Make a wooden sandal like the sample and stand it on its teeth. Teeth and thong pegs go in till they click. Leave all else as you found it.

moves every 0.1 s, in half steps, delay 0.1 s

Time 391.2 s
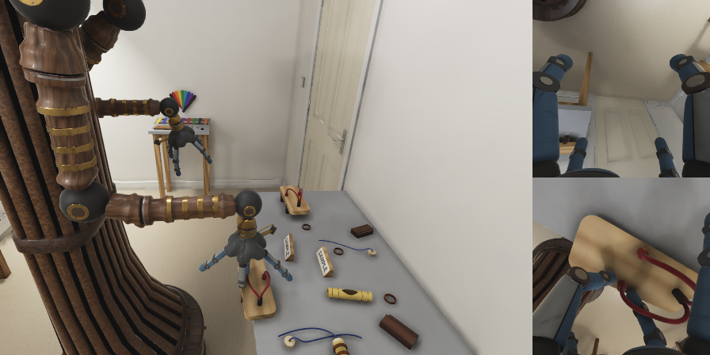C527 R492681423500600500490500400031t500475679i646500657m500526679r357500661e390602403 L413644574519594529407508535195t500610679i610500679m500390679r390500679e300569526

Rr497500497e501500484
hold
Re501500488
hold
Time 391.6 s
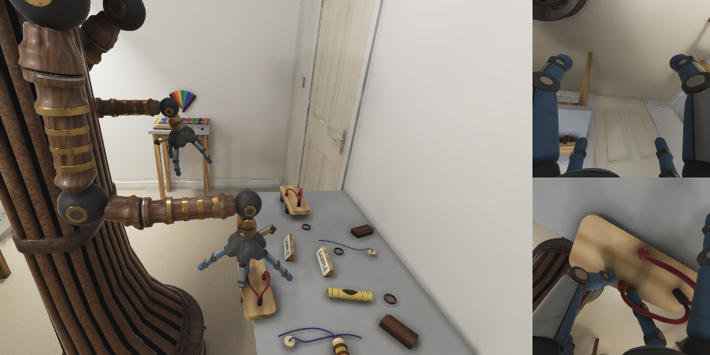C527 R491681423500600500490500400031t500475679i646500657m500526679r354500657e391602400 L413644574519594529407508535195t500610679i610500679m500390679r390500679e300569526

Re503500486
hold
Re503500486
hold
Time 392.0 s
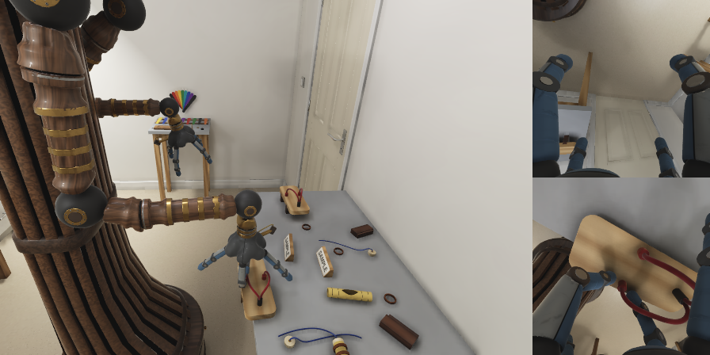C527 R491681423500600500490500400031t500475679i646500657m500526679r354500657e391602397 L413644574519594529407508535195t500610679i610500679m500390679r390500679e300569526

Re503500486
hold
Re503498484
hold
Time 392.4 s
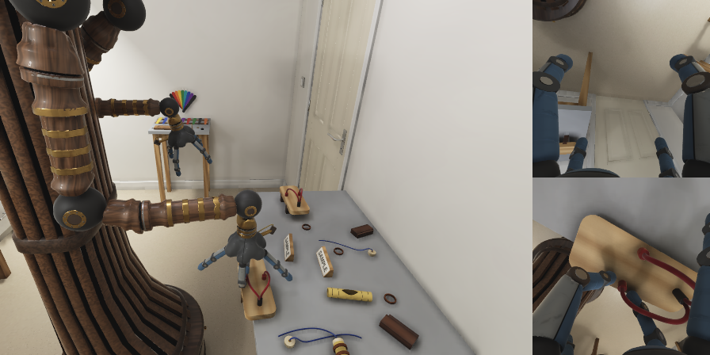C527 R492681423500600500490500400031t500475679i646500657m500526679r354500657e392602395 L413644574519594529407508535195t500610679i610500679m500390679r390500679e300569526

Re503498484
hold
Re505498484
hold
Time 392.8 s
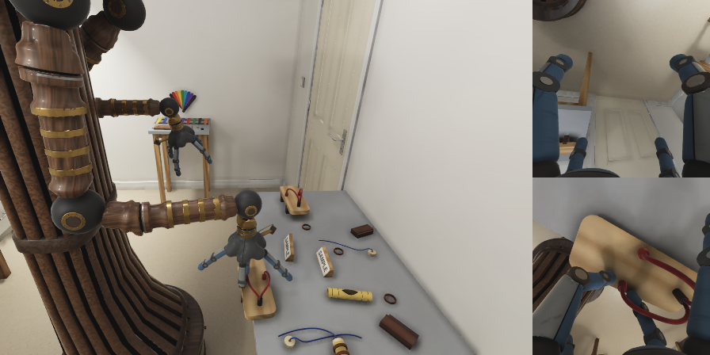C527 R492681423500600500490500400031t500475679i646500657m500526679r354500657e393602391 L413644574519594529407508535195t500610679i610500679m500390679r390500679e300569526

Re504498482
hold
Re504498480
Re506498477
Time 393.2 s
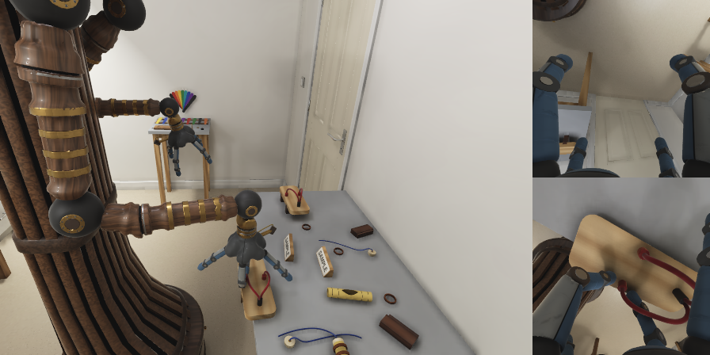C527 R492681423500600500490500400031t500475679i646500657m500526679r354500657e394602388 L413644574519594529407508535195t500610679i610500679m500390679r390500679e300569526

Re506498479
Re506496479
Re506496477
Re508496477
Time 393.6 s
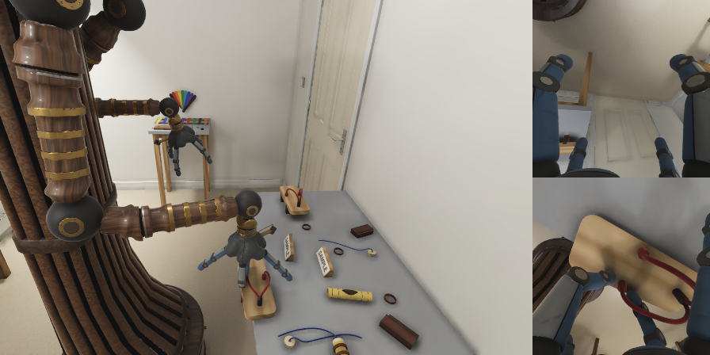C527 R492681423500600500490500400031t500475679i646500657m500526679r354500657e396601383 L413644574519594529407508535195t500610679i610500679m500390679r390500679e300569526

Re508496477
Re508494475
Re510494473
Re512494473
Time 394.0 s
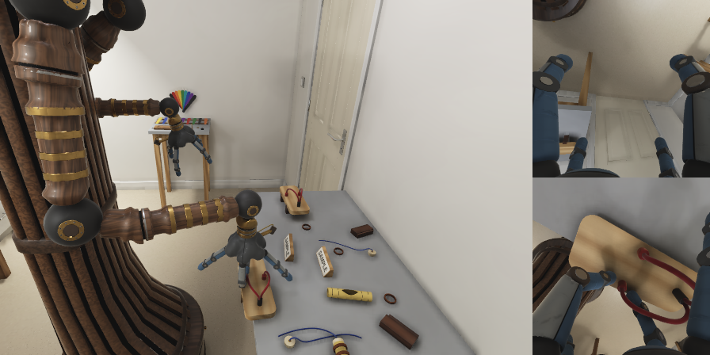C527 R492681423500600500490500400031t500475679i646500657m500526679r354500657e399600378 L413644574519594529407508535195t500610679i610500679m500390679r390500679e300569526

R498500500e511494471
Re513492471
Re515490469
Re517490468
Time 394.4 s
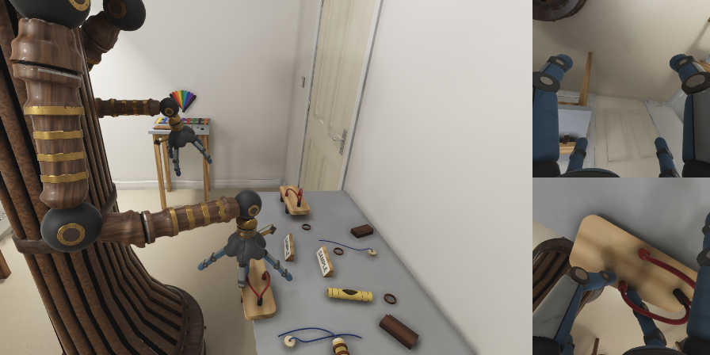C527 R492681423500600500490500400031t500475679i646500657m500526679r354500657e402598372 L413644574519594529407508535195t500610679i610500679m500390679r390500679e300569526

Re517490468
R498498498t500496500m500503500e517488466
R492490499502500498500t500494500m500506500e511486463
R482484498501494494500e500482452
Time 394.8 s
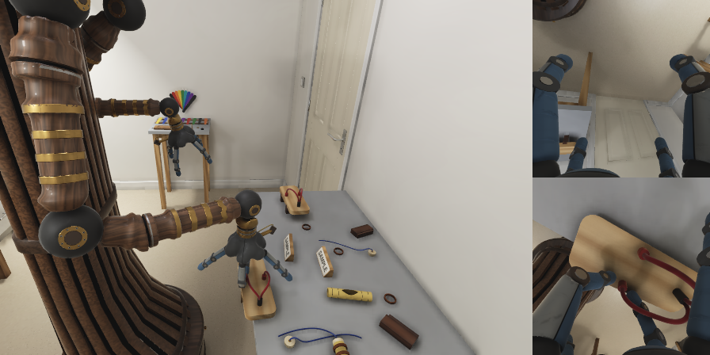C527 R491681423500600500490500400035t500472679i646500657m500527679r354500657e406596365 L413644574519594529407508535195t500610679i610500679m500390679r390500679e300569526

R467480495501480486500t500497500e487470427
R457480492502466476500e477456404
R449486491499452466500e472442392
R447494493494444458500e475436396
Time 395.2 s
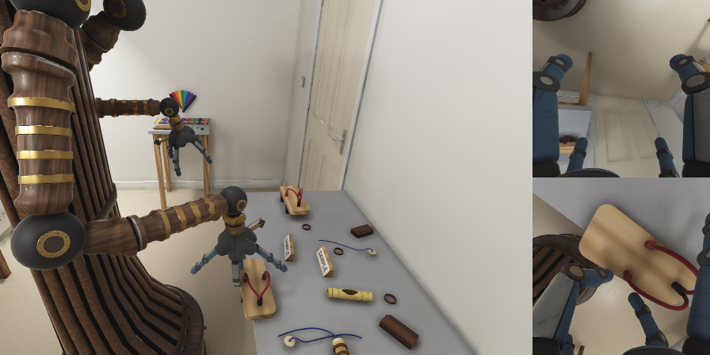C527 R485677422515599501509500400044t500468679i646500657m500532679r354500657e402586345 L414644574519594529407508535195t500610679i610500679m500390679r390500679e300569526

R455500492490442453500e480440413
R467506493488444451500e482450433
R483514493484450451500e482468461
R497518492482458453500e480486484
